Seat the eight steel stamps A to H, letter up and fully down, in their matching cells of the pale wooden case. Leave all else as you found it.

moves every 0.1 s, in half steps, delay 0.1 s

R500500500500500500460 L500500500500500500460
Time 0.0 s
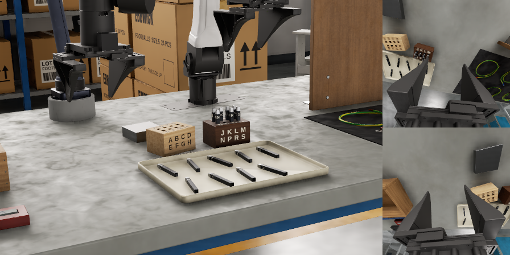C515 R453563525498600501586501552075 L524548551499600501586500551075

R502500499498496501460 L500500500500500500460
R505498497494488501460 L500500500500500500463
R510498494488478500476
R514496496484468501500
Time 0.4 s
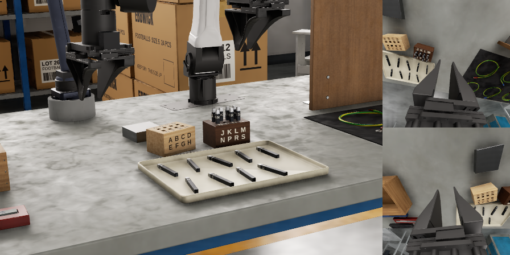C515 R454563525498600498583503556025 L524548551499600501586500551025

R517494494478458502500
R527492490472446501500
R528488488468436501500 L497504488499500498500
R526486489465432500500 L497510469496498498500
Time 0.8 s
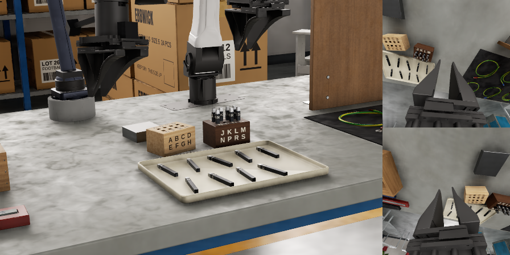C515 R458561523500598482562514577025 L524548551499600501586500551025

R526486489463432502500 L491522440494498494500
R529486489462432500500 L485532411490496492500
R529484489462432500500 L477542387488494491500
R530482491464430499500 L474548370488494491500
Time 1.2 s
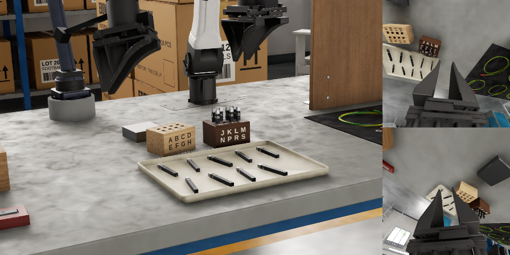C515 R463559521513591461521536591025 L521552538503600496585499553025

R530482491465430500500 L472552364486494490500
R530482491463432502500 L472552367486494490500
R530484491463430502500 L473554373486492490500
R531486493465430500500 L476558381489494490500
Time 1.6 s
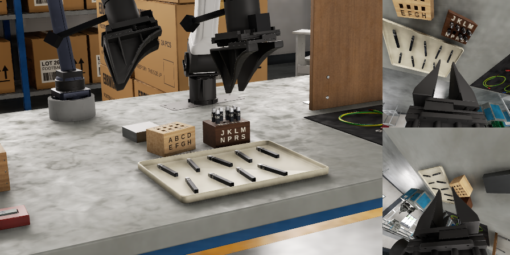C515 R469556519533581451479557579025 L516562512510599487582499557025

R531486493465432500500 L478566400492494491500
R532486494464432499500 L484574421491496494500
R529484494464432499500 L489566452495498496500
R528484497465432500500 L494550478
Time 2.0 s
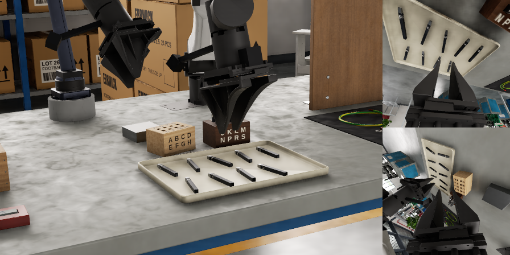C515 R475554518555569454449572546025 L512574495515597481580499560025

R526484500469440500500 L497532495
R522488498474452500500
R515490498481466500500
R512494500486474500500
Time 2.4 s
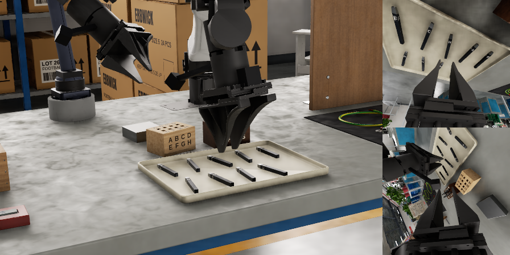C515 R480552517571561465437577509025 L512579493515597481580499560025

R507494500493482500500
R502496499497492499500
hold
hold
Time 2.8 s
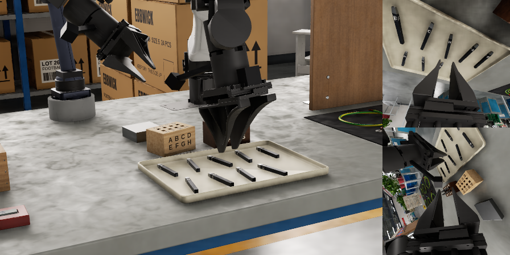C515 R481551518574560469437577499025 L512579493515597481580499560025

L499508498498498501500
L499514498497498502500
L497520499
L498518501
L499510498
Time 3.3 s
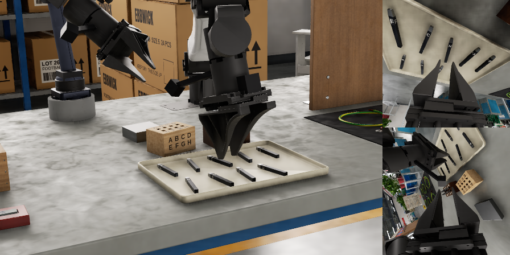C515 R481551518574560469436577499025 L512582493515597481580500560025

L499506498
hold
L499496498498500501475
hold
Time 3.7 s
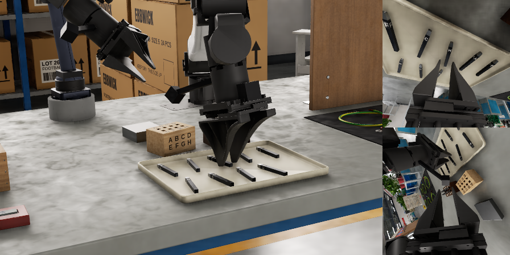C515 R481551518574560469436577499025 L512585493515597480580500560025

hold
hold
R500498500 L501494497
R509500504498500501500 L501480497
R520502506 L497462499498498504500
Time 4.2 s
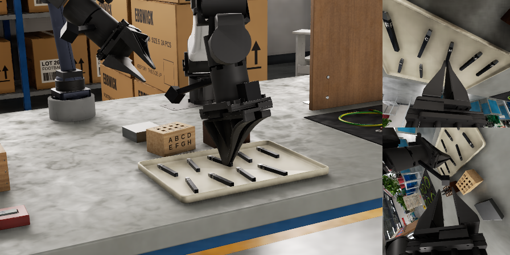C515 R481551518574560469436577499025 L512585493515597481580500560005

L489446505498498515500
R510500505 L475436513499496529500
L464434522500494542500
L456436527502492548500
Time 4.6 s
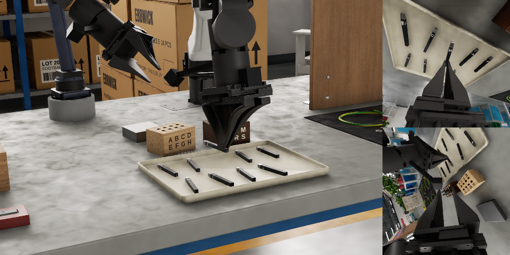C515 R484552519573561468436577499025 L510577495506598481579507561005

L453438527501492551500
L451440523499494552500
L454444524500494549500
L462450521500494545500
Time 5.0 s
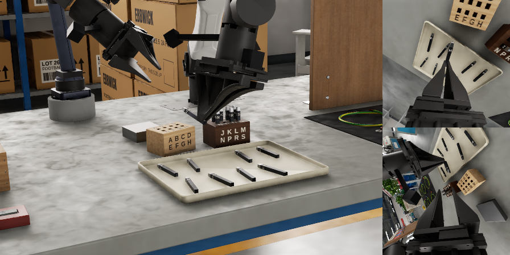C515 R484552519573561469436577499025 L501567500473595482569532565005

L473460517499494533500
L483472511499496522500
hold
L497490502
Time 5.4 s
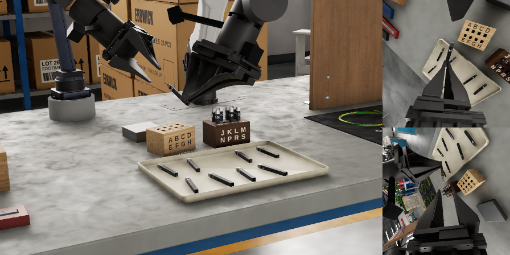C515 R484552519573561469436577499025 L495560503453586481558546567005

hold
hold
R516502488501502497500
R527508476501500494500
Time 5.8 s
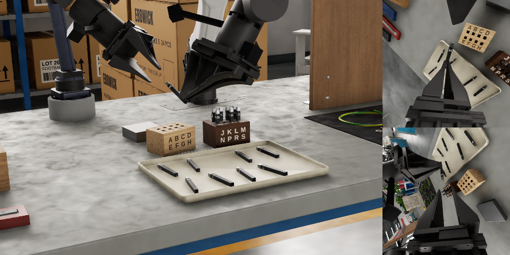C515 R484552519573561469436577499025 L494560503452586482558547567005

R535512469501500494500
R532514464
R526512470501500497500
R519508481
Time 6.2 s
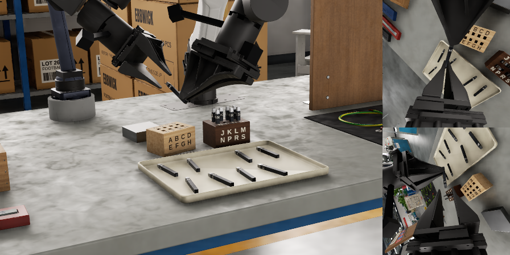C515 R489554513574559468438578500025 L495560503452586482558547567005

hold
hold
hold
R503498498500500500475
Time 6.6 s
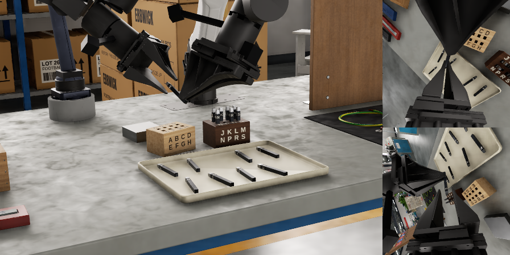C515 R491555511575559469438578500025 L495560503452586482558547567005

hold
R504500500
hold
L500492500498500501520
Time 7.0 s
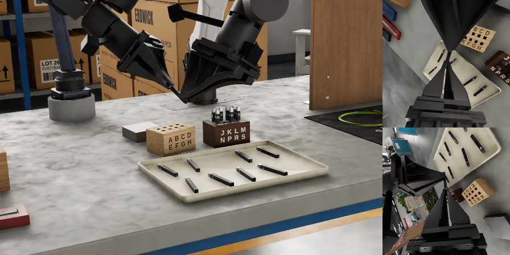C515 R491555511574559469438578500005 L495560503452586482557547567005

hold
hold
hold
L506490494
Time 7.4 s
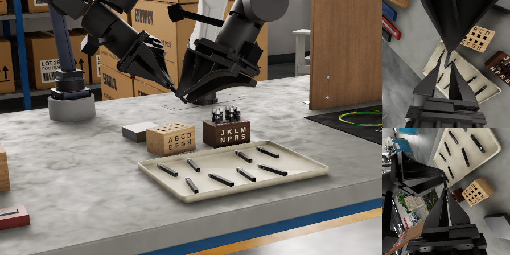C515 R491555511574559469438578500005 L494560503452586482557547567025

L515490491
L519492488
L518496491501500502500
L511500495
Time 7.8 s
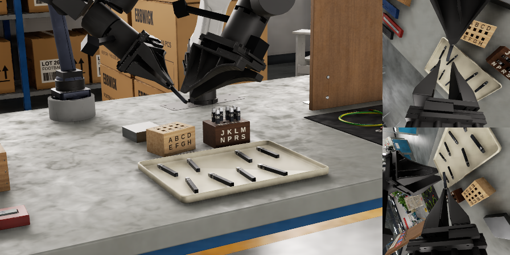C515 R491555511574559469438578500005 L497558502452585480557548567025

L506502499
hold
hold
R503500501506502501500 L508502497494502499500
R503502505513506506500 L514502496487504494500
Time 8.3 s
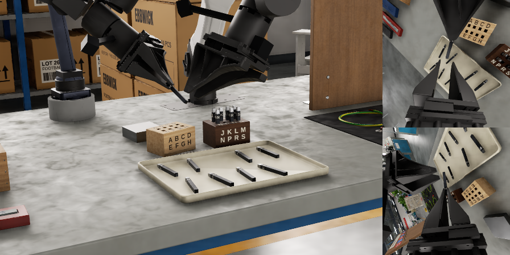C515 R491555511574559469438578500005 L498558501452585481557547567025

R505504509526510512500 L523508495477510489500
R505502509537514515500 L531508493469514484500
R506500517547516518500 L539512490460518480500
R507500519550520521500 L541514491456520478500
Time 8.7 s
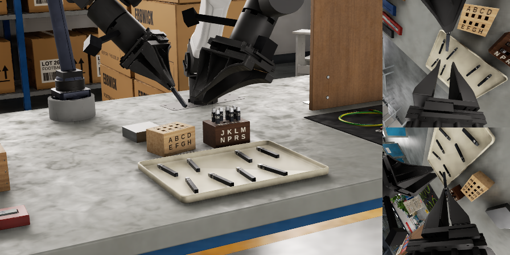C515 R491556512568569475433572516005 L502560500456585473564551557025

R507500519551520522500 L542518493455520476500
R504500518551520522500 L540522489456520478500
R503498517551520522500 L534528491463518483500
R506496517551520522500 L526536493471514487500
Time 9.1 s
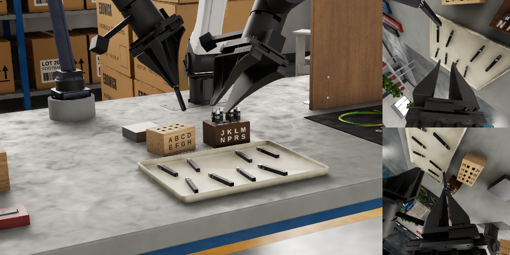C515 R492556516555583493428551546005 L510564498463580453578554531025

R506496517550520521500 L515538498483508492500
R504498518548518520500 L507534500493504497500
R503500517542516519500 L503518501
R506500513536514516500
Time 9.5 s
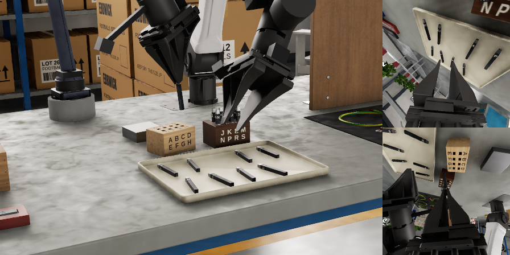C515 R493555520544588517430522568005 L513572497464576446583553520025

R504504510529512513500
R503510508522510510500
R501516506513506506500
R500520504507502503500
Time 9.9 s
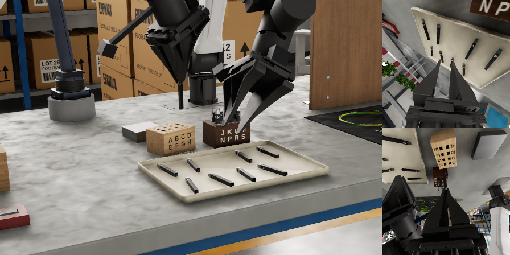C515 R494556522538587531435501576005 L513572497464576445583553519025

R500514500
hold
hold
hold
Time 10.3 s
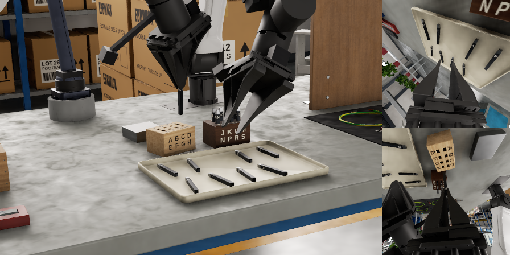C515 R494558523537587533435498576005 L513572497464576445583553519025

R500508500501500497500
R500514500
R499514498501498497500
R501508497
hold
